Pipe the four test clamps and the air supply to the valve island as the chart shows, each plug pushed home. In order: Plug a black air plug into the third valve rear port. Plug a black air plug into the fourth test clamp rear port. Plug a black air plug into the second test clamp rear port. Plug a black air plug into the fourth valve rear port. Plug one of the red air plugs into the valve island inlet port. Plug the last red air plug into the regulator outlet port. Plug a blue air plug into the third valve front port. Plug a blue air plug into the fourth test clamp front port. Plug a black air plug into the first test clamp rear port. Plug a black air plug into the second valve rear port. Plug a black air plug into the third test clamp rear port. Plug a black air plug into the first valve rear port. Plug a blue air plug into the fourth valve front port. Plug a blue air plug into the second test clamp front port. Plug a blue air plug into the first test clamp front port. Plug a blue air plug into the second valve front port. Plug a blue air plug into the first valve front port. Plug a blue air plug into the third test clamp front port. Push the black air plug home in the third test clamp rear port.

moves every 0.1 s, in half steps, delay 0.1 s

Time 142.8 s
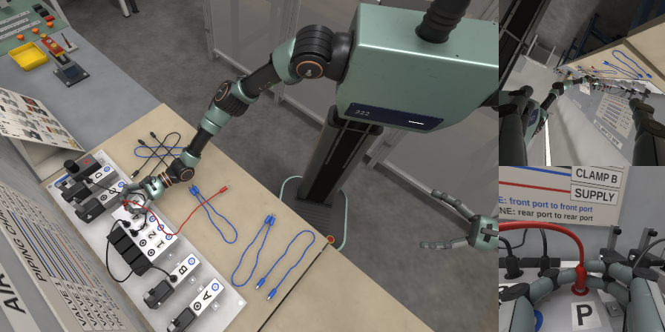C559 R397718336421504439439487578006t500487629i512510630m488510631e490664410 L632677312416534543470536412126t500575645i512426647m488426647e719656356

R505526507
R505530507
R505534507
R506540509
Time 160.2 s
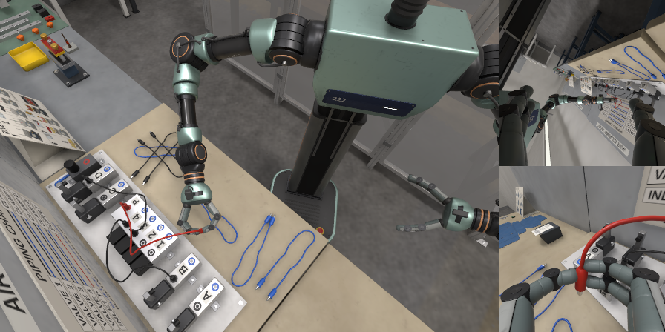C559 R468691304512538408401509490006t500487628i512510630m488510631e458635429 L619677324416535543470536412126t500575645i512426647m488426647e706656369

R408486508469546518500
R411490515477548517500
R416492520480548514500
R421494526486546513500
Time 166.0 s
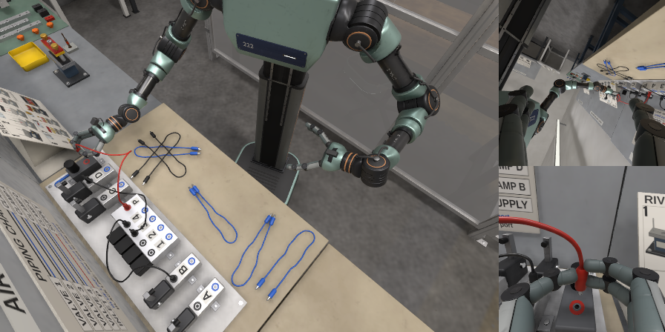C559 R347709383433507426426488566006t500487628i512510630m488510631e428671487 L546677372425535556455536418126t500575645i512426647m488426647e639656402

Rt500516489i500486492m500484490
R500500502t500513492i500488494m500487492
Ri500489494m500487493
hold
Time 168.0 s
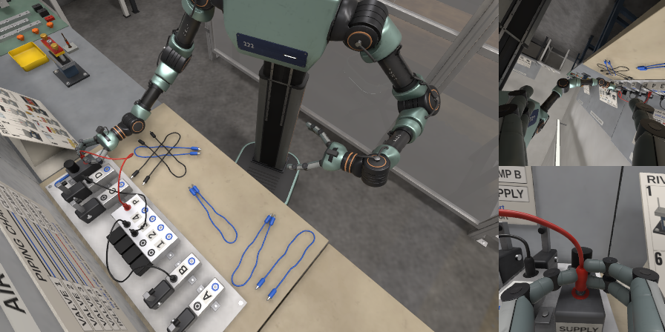C559 R347717382432502427427490568006t500487629i512510630m488511631e432675476 L546677372425534556455536418126t500575645i512426647m488426647e639656402

R500516502t500518488i500484491m500482489
R503520504
R503524506
R504528507
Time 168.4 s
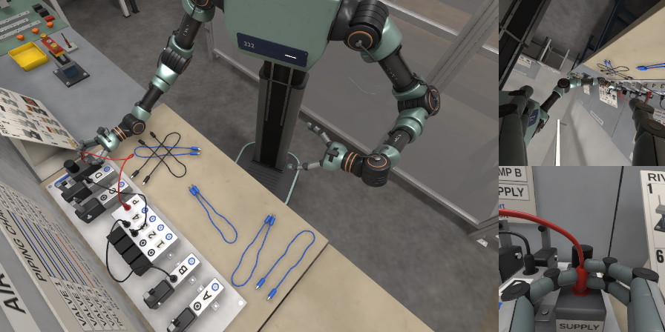C559 R347718382432501427427490568006t500488628i512510631m488511631e432675474 L546677372425534556455536418126t500575645i512426647m488426647e639656402

R504530507
R504536507
R504534509
R506538511
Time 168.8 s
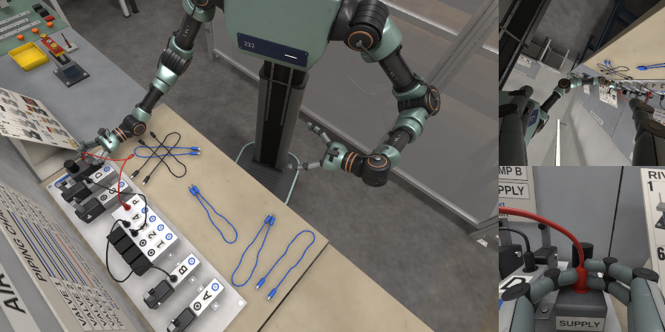C559 R347719382432500427427490568006t500488629i512511631m488511632e432676473 L547677372425534556455536418126t500575645i512426647m488426647e639656402

R506542511
R506546511
R507552513
R507556513
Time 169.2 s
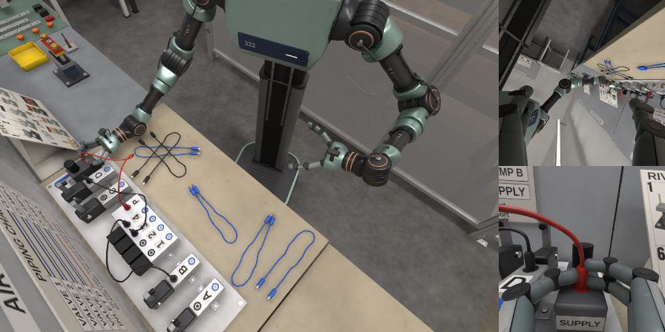C559 R347719382432499426427490567006t500488629i512511631m488511632e432676471 L547677373425534556455536418126t500575645i512426647m488426647e639656402

R493506497500500498500
hold
hold
hold
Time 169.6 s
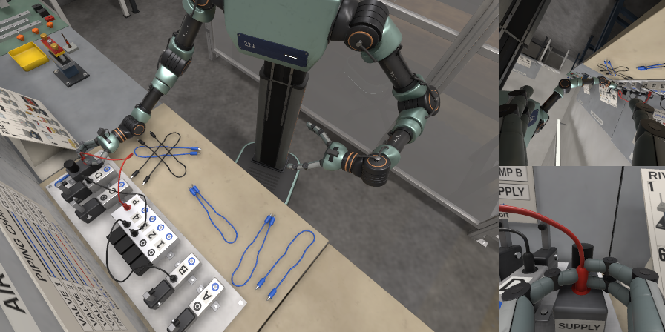C559 R347719382432499426427490567005t500488628i512510631m488511631e432676472 L546677372425534556455536418126t500575645i512426647m488426647e639656402

L500500500
hold
R498502500
hold
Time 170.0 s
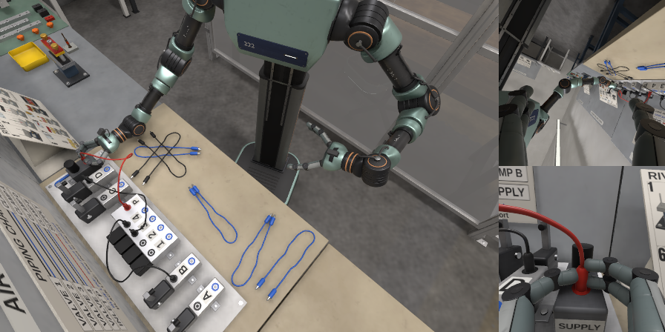C559 R347719382432499426427490567005t500488628i512510631m488511631e432676472 L547677372425534556455536418126t500575645i512426647m488426647e639656402

hold
hold
R500500500
hold
R498500500
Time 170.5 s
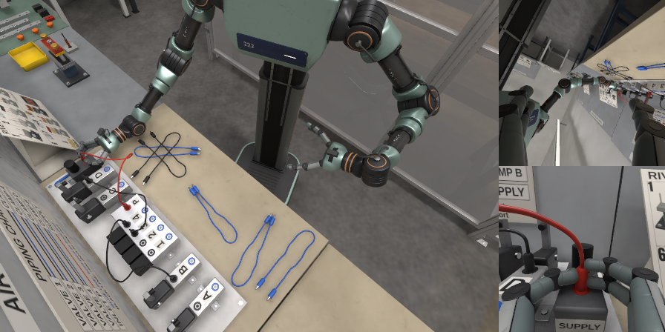C559 R347719382432500426427490567005t500488628i512510631m488511631e432676473 L546678372425534556455536418126t500575645i512426647m488426647e639656402

hold
Ri500483489
Rt500514491i500487491m500485491
Rt500504497i500497496m500496496
Rt500494501i500507499m500506499
Rt500491502i500509500m500509500
Rt500491502i500510500m500509500
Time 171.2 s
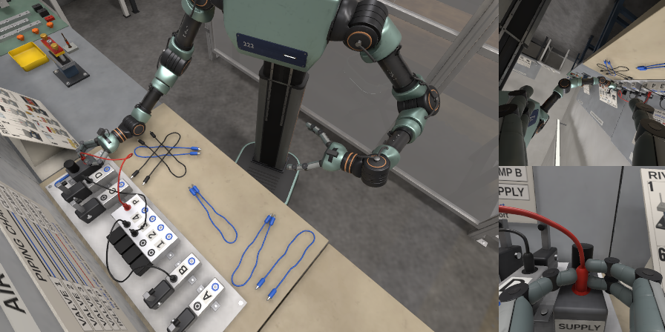C559 R347719382432500426427490567011t500485628i512514630m488514630e432676473 L546678372425534556455536418126t500575645i512426647m488426647e639656402

Ri500506500
Rt500498500i500502500m500502500
hold
Rt500501500
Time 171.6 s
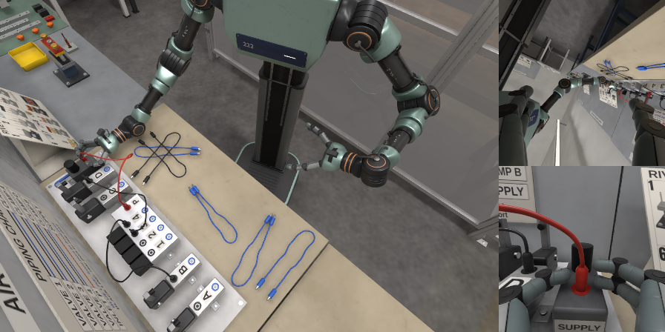C559 R347719381432499426427490567026t500478630i512521630m488521630e432676472 L546678372425535556455536418126t500575645i512426647m488426647e639656402

hold
hold
R516500517
R531500535
R547488554
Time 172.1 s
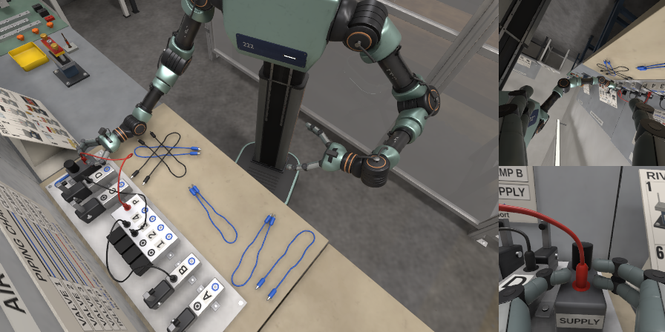C559 R349720384432500426427490567024t500479630i512520631m488520630e433676474 L546678372425535556455536418126t500575645i512426647m488426647e639656402

R557472564
R565462573
R569456570t500495500i500504500m500504500
R575462549499494496500t500487501i500513501m500513501
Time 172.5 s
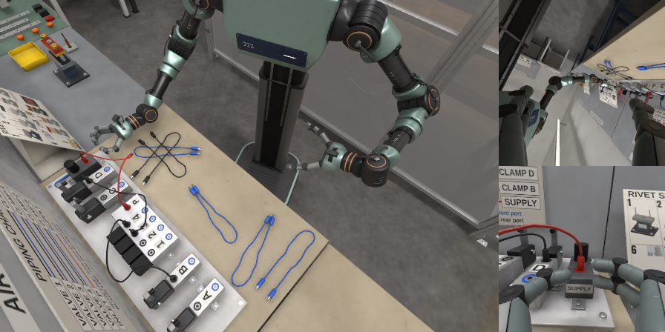C559 R361714397432500426427490567025t500479630i512520631m488521630e436673493 L546678372425534556455536418126t500575645i512426647m488426647e639656402

R578474521498486490500t500485507i500520513m500520513
R586488493501474484500t500481515i500517515m500517515
R593498476504466479500i500510511m500510511
R600502470510460476500i500506505m500506505
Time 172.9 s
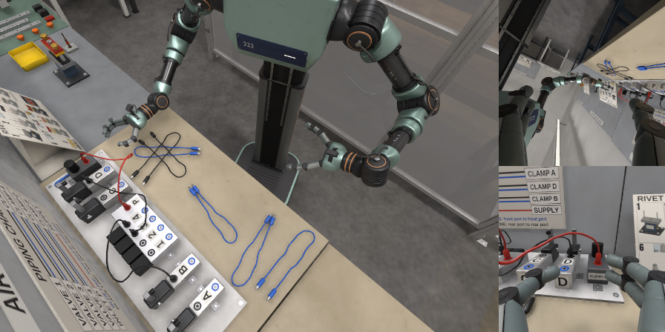C559 R378710400443506418418497557064t500460641i512541644m488541643e438665509 L546678372425534556455536418126t500575645i512426647m488426647e639656402

R599502474516456477500
R592502480524452479500
R586502483529452482500t500499500
R583504488536454485500
